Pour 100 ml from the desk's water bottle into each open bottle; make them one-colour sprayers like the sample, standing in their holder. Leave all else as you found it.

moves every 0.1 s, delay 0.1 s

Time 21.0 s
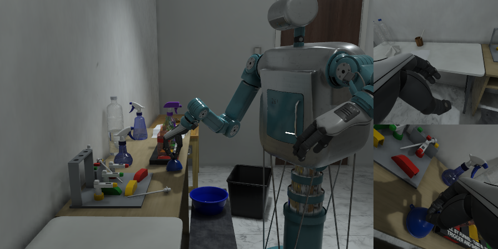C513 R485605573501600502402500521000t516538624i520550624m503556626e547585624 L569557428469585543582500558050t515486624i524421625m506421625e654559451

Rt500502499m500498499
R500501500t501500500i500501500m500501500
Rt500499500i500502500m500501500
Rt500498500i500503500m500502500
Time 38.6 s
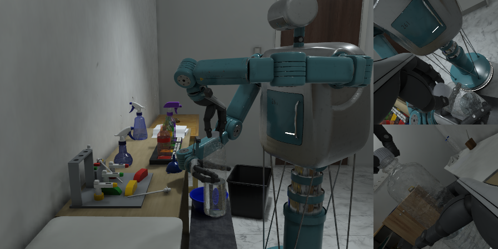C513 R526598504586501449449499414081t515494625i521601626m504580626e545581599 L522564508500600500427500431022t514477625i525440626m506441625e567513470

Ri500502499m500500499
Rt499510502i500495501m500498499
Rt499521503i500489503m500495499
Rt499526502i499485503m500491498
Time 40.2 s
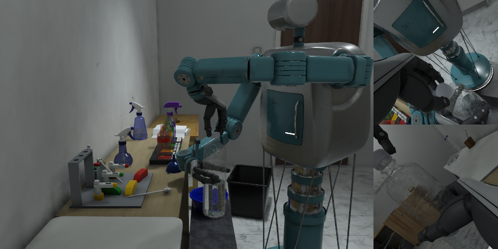C513 R526598504586500449449500414066t513504626i520592627m504579625e545581599 L522564508500600500428500431028t515480625i526435627m506438626e567513470

Lt500501499i499491498m500491499
Rt503514501i501495501 Lt500497500i498494499
Lt500495500i499499500
L500499499i499502500
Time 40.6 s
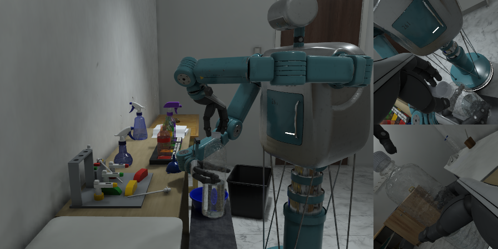C513 R526598504586500449449500414066t513505626i521593627m504578625e545581598 L522564508500600500428500431036t515479625i524428625m506429625e567513470

L498498497
L497498496t500494500i500505500m500504500
R500499499500500500500
Lt500494499i500499500m500504500
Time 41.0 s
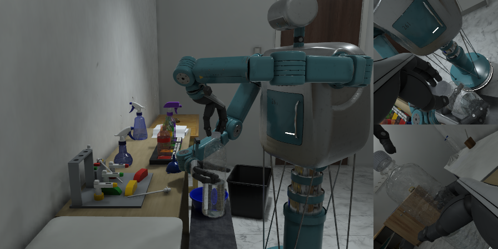C513 R526598504586500449449500414066t514505626i521593627m504578625e545581598 L521563507500600500428500431027t515474625i524431626m506432625e567513471

Ri500494501m501492498 Lt500495500m500504501
Lt500500499m500504501
Lt500501500m500505500
Lt500496499i500503500m500502499
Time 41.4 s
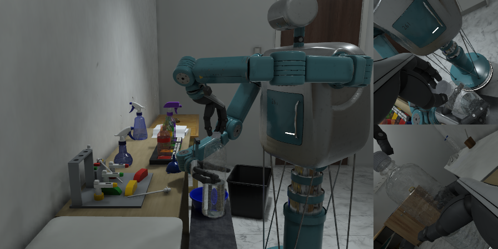C513 R526598504586500449449500414066t514505626i521593627m504578625e545581598 L521563507500600500428500431025t515473624i524429625m506436626e567513471

Lt501489497i499506499m500504497
Lt501488497
Lt501489497i499505499m500505498
Lt501488497i499507499m500506498
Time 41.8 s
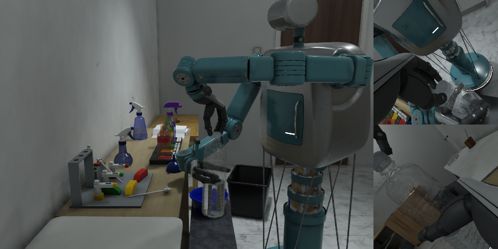C513 R526598504586500449449500414066t514505626i521593627m504578625e545581598 L521563507500600500428500431021t515470624i524430625m506436625e567513471

Lt502486496i499508498
Rt503513501m500492499
Lt502485496i499508498m499507498
hold
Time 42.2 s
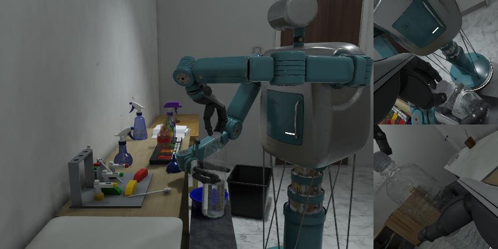C513 R526598504586500449449500414065t514505626i521593627m504578626e545581598 L521563507500600500428500431020t515469624i524431625m506437625e567513471

L500500500500499500500t502482495i499510498m499508497
L500500500500495500500t503477492i499513497m500510496
L500500500500489500500t503476491
L500500499500483500500t504476491i498515496m500511496
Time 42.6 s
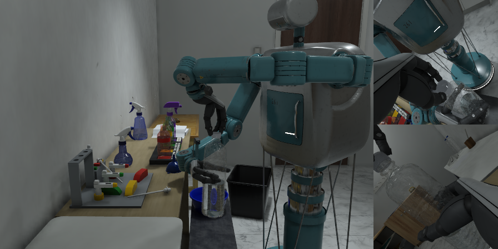C513 R526598504586500449449500414065t514505626i521593627m504578626e545581598 L521563507500600500433500426018t514468624i525431625m506438625e568513469

L500499498500478500500
L500499498500475500500i497515496
L500500498500474501500t507473489i497516495m499512494e516496478
L500500499500474501500t509470487i496518494m499512494
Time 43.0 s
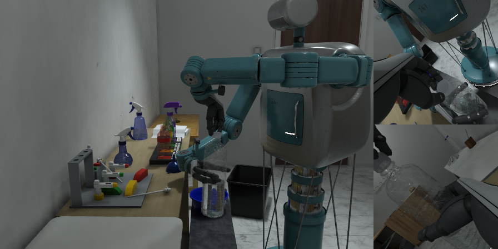C513 R526598504586500450450500414065t514505626i521593627m504578626e545581598 L521563506500600500461500408014t511466623i525432625m506441624e574513461

L500499499501475500500t510468485i496520493m499512494
L500500499501480500500t512470486i496521493m500510495
L501500499500486500500t508473487i497520494m500506498
Rt503513501i499495501m501495499 L501500500500492500500t502485492m500507497
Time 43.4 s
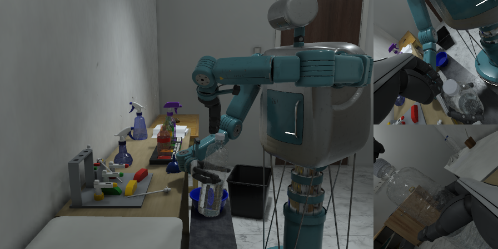C513 R526598504586500449449500414064t514505626i521593627m504576626e545581598 L521563506500600500490500401000t517447617i523442623m505450620e580512454

Lt502486493i498511497
R500499501 L500500500t498514507i500493502m501496505
Lt498512507m501496505
Lt498510506m501498504
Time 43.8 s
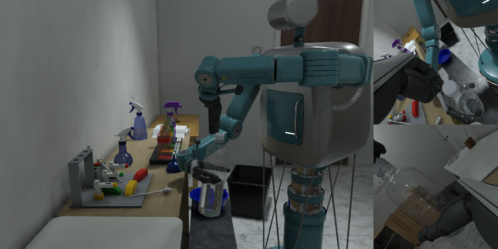C513 R526598504586500449449500414065t514505626i520595627m504576626e545581598 L521563506500600500492500400000t517452621i523437625m506449624e581512454

Lt498505504m501501502
R500500500 Lt499502501i500502500m500501500
Lt499501500i500503500m500501499
Lt499500500i500504500m500501499
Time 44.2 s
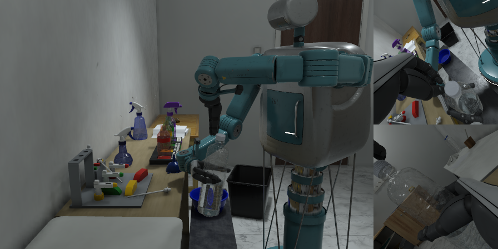C513 R527599504586500449449500414065t514505626i520595627m504576626e545581598 L521563506500600500492500400000t517455623i523437625m506449625e581512454

Lt499500500
hold
L500499500t499501500
L500494500t499508501i500496500m500495500
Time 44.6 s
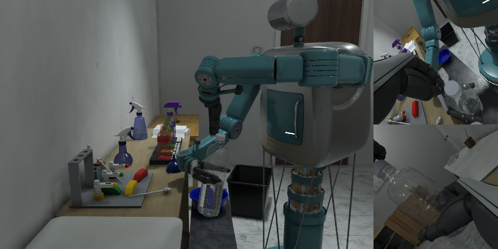C513 R527598504586500449449500414065t514505626i520595627m504576626e545581598 L521563506500600500492500400000t517454623i523439625m507448625e581512454

L501490500t498519502i501490501m501484501
L501488500500501500500t498526501i501486500m501479500
L501489500500503500500t499522500i500488500m500481500
L501494500500508500500
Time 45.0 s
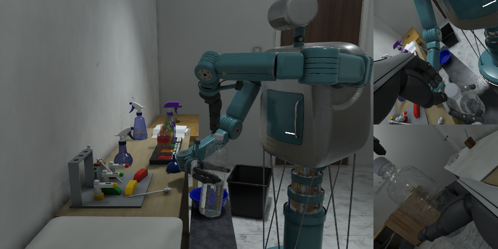C513 R526598504586500449449500414065t514505626i520595627m504576626e545581598 L521559506500600501491501400035t515477625i524426625m507429625e580510454

L503500499500514500500
L504503498500520500500
Rt503512501i501493501m499496499 L505503497500525500500e488500514
L506504497499527500500
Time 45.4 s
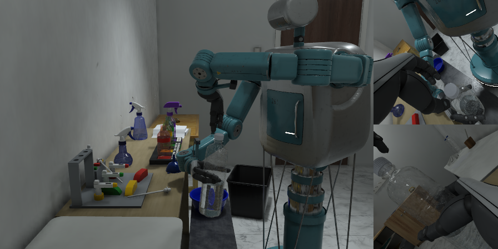C513 R526598504586499449449500414065t514505626i520594627m504576626e545581598 L523559505500600501464501407044t515483624i524423625m507424625e576511458

L506504497499528500500
L505504498500525500500
L504503498500520500500
L503502499499514500500
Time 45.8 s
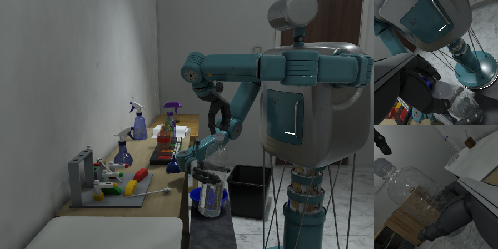C513 R526598504586499449449500414064t514506627i520593627m503577626e545581598 L525561504500600501434500425044t515483624i524423625m507424625e571513464

L503501499499509500500
L501501500500505500500
hold
L500500500
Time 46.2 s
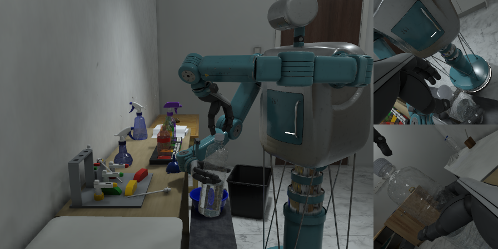C513 R526598504586499449449500414064t514506627i520593627m503577626e545581598 L526561503500600500427500431044t515483624i524423625m507424625e570513466

hold
hold
hold
R501498501499500499500t502512501 L498498503
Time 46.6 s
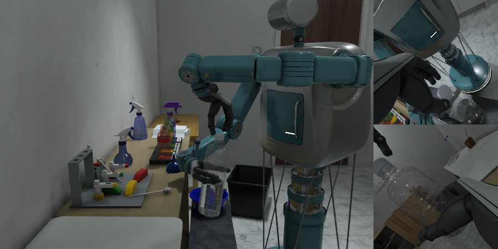C513 R526598504586499449449500414064t514506627i520593627m503577626e545581598 L526561503500600500427500431044t515483624i524423625m507424625e570513465

R501497501497500497500 L496495506
R502497502494500495500 L495494508
R502497502493500493500 L494494509
R502497502494501494500e500499498 L495494508
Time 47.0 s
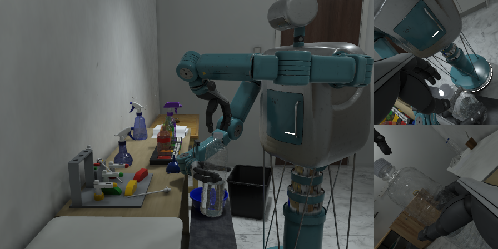C513 R527597505586489450449498414064t514506627i520593627m503577626e546581596 L523559506500600500428500431044t515483624i524423625m507424625e568512469

R502496501496500496500 L496495507
R501497501498500499500 L498497504499500501500
hold
R500499500
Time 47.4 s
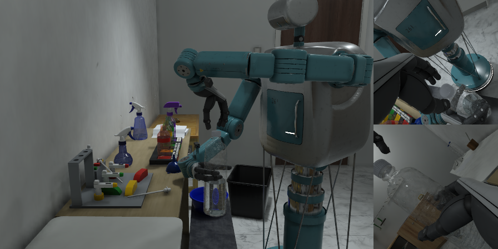C513 R527596505585484450449496414064t514506627i520593627m503577626e546580596 L522558508500600499427499431044t515483624i524423625m507424625e567511470

L500500500
hold
R500499500500500500500 L500502500501500500500
R500499500499500499500 L500506500
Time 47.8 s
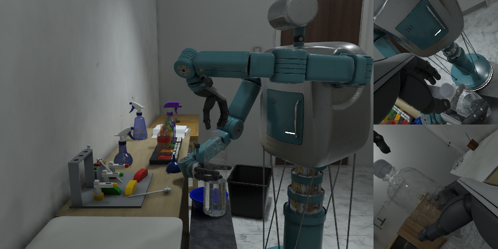C513 R527596505585484450449496414064t514506627i520593627m503577626e546580596 L522558508499600500427499431044t515483624i524423625m507424625e567511470

R500499500498500498500e496499499 L500509500501500499500t501498500m500501500
L500511501t501491499i500504500m499505499e499502501
L500510501t500497500i500501500m500501500e500501500
L500508500t501491499i500505500m500505499
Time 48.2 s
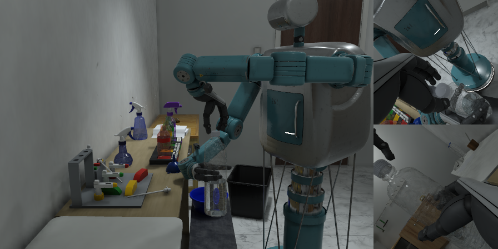C513 R527596505585481450449496414064t514506627i520593627m503577626e545581596 L522562508500600501427501431036t515478624i524426625m506427625e567513471

R500499500 L500506500t500503500i501500500m500499500
L500503500
Lt499505501i500499500
Lt500499500i500503500m500502500
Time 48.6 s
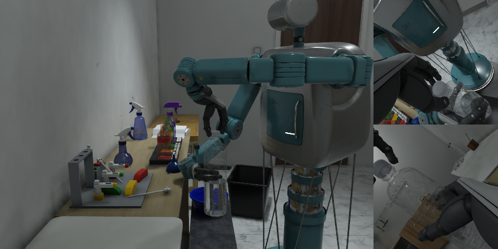C513 R527596505585481450449496414064t514506627i520593627m503577626e545581596 L522564508500600501427501431039t515480624i524426625m506426625e567514471

Lt500496500i500505500m500504500
Lt500495500
Li500505500m500504500
Lt500497500i500505500m500504500
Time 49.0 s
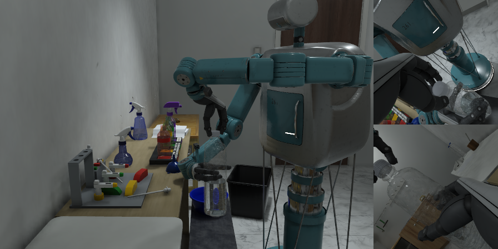C513 R527596505585481450449496414064t514506627i520594627m503577626e545581596 L522564508500600501427501431030t515476624i524431625m506430625e567514471

Lt500497500i500505500m500504500
Lt500497500i499499500m500504500
Li499502500m500501500
Lt501489497i499507498m500505498
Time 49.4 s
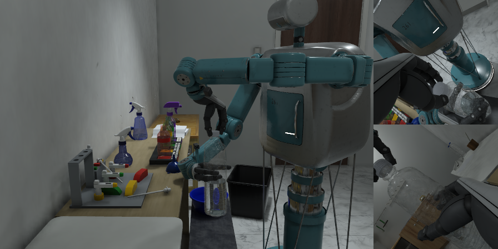C513 R527596505585481450449496414064t514506627i520594627m503577626e545581596 L522564508500600501427501431026t515474624i524432626m506433625e567514471

Lt501482495i499512497m500508497
Lt501485496i499509497m500507497
Lt501485496i498510497m500508497
Rt501512501i501496501m501495499 Lt501483495i498510497m499509497
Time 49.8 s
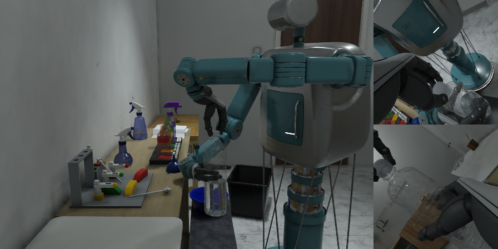C513 R527596505585481450449496414064t514506627i520594627m503577626e545581596 L522564508500600501428501431023t516473624i524434625m507434625e567514471

Lt501481494i498511497m499509497
Lt501480494
Li499512497m500509497
Rt501508501i501497501m500497499 Lt501480494m500510497
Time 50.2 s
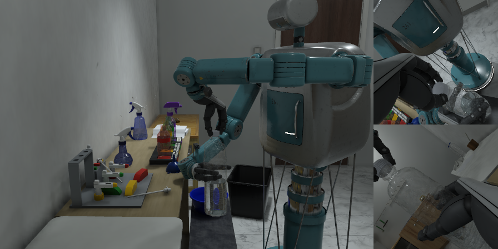C513 R527596505585481450449496414066t514506627i521596627m504577626e545581596 L522564508500600501428501431023t515472624i524434625m506434625e567514471

Rt501505500i501498500 Lt501479493m500510496
Rt501504500i500498500m500498499
Rt501506501i500493502 Li497512496
Rt500508501i501496501
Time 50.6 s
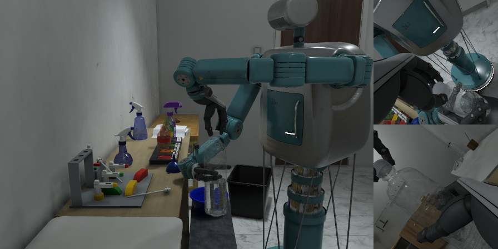C513 R527596505584481450449497414070t514502626i520597627m503576626e545580596 L522564508500600501428501431022t515472624i525435625m506434625e567514471

Rt500507501i501498501m501500500
Rt501510501i501495501m501498500
R500500500t501506501i500495501m500498500
R501500500502500502500t500502501i500497501m500499500
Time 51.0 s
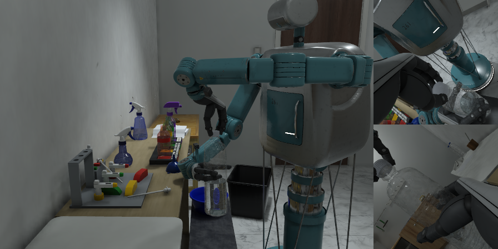C513 R527596505584481450449497414071t515502626i520599626m504577626e545580596 L522564508500600501428501431023t515472624i524434625m506434625e567514471

R501500500504500505500t499500500i500499500m499501500
R501501500506500508500t500501501i500501500m500502500
R500502500508499509500
R500502500507499508500
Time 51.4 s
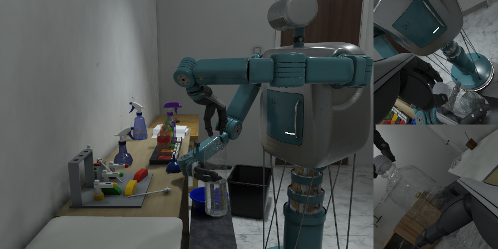C513 R527597505586492450449499414080t513495625i520601626m504579626e544581600 L522564508500600501428501431023t515472624i524435625m506434625e567514471

R500501500505500506500t501506501
R501501500503500504500t501506501
Ri501498501m499499499
Rt500506501i501497501
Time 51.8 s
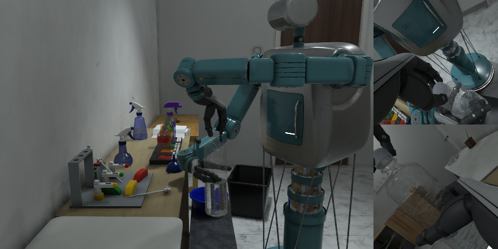C513 R527598505586500450450500414077t514498625i520601626m504580626e544581602 L522564508500600501428501431023t515472624i524434625m506434625e567514471

Rt501500500i501500500m500496498
Rt501508501i500495501m501493498
Rt502518502i500488503m501491498
Rt501523501i500487502m501491498
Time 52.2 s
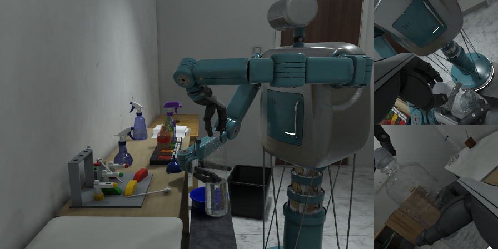C513 R527598505586500449449500414074t515499625i520598627m504578625e544581602 L522564508501600501428501431023t515472624i524434625m506434625e567514471

Ri500490502
Rt500519501m500491498
Rm500489498
hold
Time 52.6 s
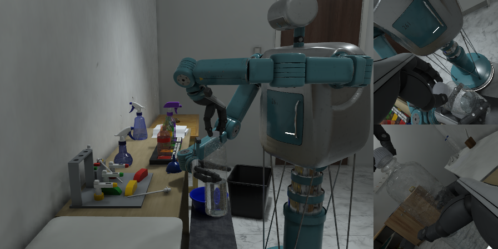C513 R527598505586500449449500414065t515506626i520595627m504577625e544581602 L522564508500600501428501431023t515472624i524435625m506434625e567514471

hold
L500498500500495500500t502469488i498517494m500515494
L500498500500489500500t503467486i498519493m500516493
L500498500500482501500t503465485i497520493m500517493
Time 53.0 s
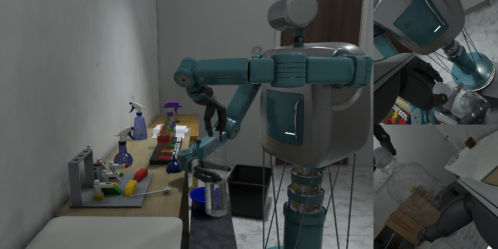C513 R527598505586500449449500414065t515505626i520594627m504577626e544581602 L522564508501600501433501426022t515472624i525435625m506435625e568514469

Rm500491497 L501498500500478501500
L501498500500475500500t505465485m499518493
L500498500500475500500t508465485i497517494m498518492e516497480
L499498500500475500500m498519492
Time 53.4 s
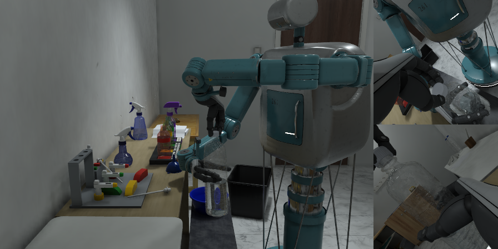C513 R527598505587500450450500413065t515505626i520594627m504577626e543581601 L522564508500600500461500408020t507471623i525438625m508434625e574514461

L500498500500475500500t513465485
L500499500501479500500t516465485m498520491
L499498499501485501500e510495489
L499498500500491501500t521465485i496513495m497521490
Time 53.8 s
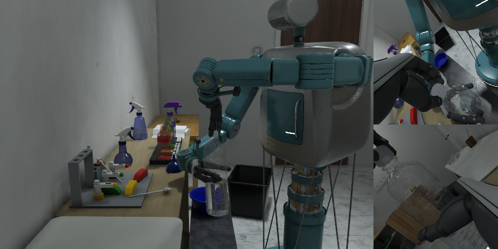C513 R527598505587499451451500413065t515505626i520594627m504577626e543580601 L522564508500600501489501401019t504471623i525440624m508433626e580513455

hold
Lt522464484
hold
Lt519464484i496516494m499520491
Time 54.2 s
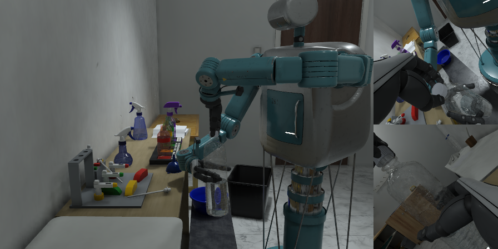C513 R527598505587500450450500413065t515505626i520594627m504577626e543581601 L522564508500600501492501400021t516472624i525436626m505436625e580513454

L500499500500495500500t509464484i496520492m500517492
L501499500500488500500t501465484i496522491m501513493
L501498500500487500500t495472489i497519493m502508496
Rt500514501m500492499 Lt493476492i498518494m501506497
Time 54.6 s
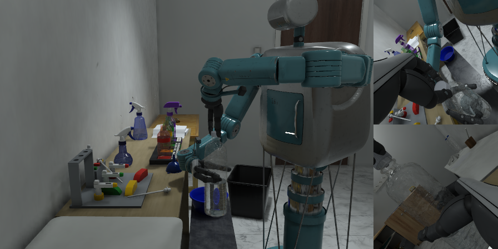C513 R527598505586500450450500414065t514505626i521594627m504577625e544581601 L522564508499600501504501400019t527471624i523434626m505439624e583512452

L500498500500498500500t492476492
Lt492475491m500508496
hold
Lt496475491i497516495
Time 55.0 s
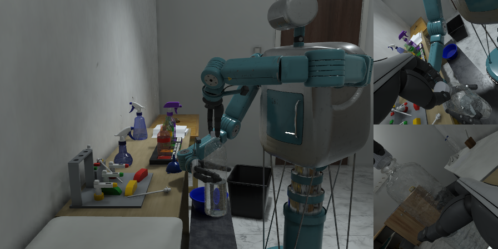C513 R527598505586500449449500414066t514505626i520594627m504577626e544581601 L522564508499600501506501400021t520472624i525434626m505436625e583512451

hold
hold
L500497500
Lt498475491m501511495
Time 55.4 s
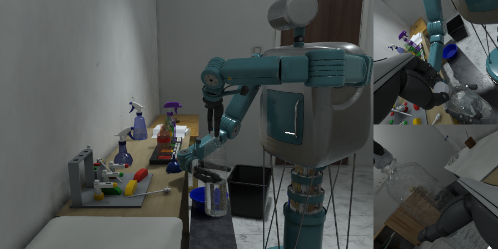C513 R527598505586500449449500414066t514505626i520594627m504577626e544581601 L522564508500600501506501400022t519472624i524434626m505436625e583512451

hold
hold
R500500500500503500500t501513501i500496501m501493498 L499498500500490500500t498477492i498515495
R500500500500506500500i500497500 L498498500500478500500t498479493i498514496m500510496
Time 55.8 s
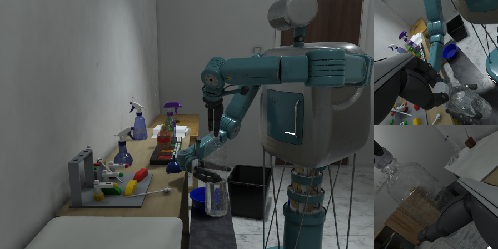C513 R527598505586500448448500414066t514505626i520595627m504577626e544581602 L522564508500600501511501401022t516472624i524435626m507435625e584512451

R501500499500509501500t500511501 L499498499500465500500t499481494i498512496e519482487
R501500499500511501500i500495501m500494499 L500497499500457501500m499510496
R500499500500512500500t498511501i500496501m500495499 L501497499500457501500t503480494e519463494
R500499500500511501500 L501497500501462500500m499511496
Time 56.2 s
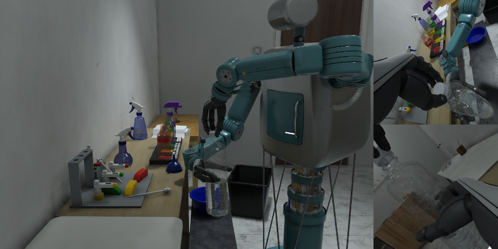C513 R527598504577500437437501423068t516503626i520596627m504577626e550585607 L522564508499600499562500421022t513472624i524436625m506434625e592502447

R500499500499509501500 L500498500501465500500
R500500500499509501500 L500499500501467500500
R500500500499509500500t497511501 L501498500500467500500t504481494i498510497m500510496e499489505
R500500500499509500500m500495499 L501498500500466500500
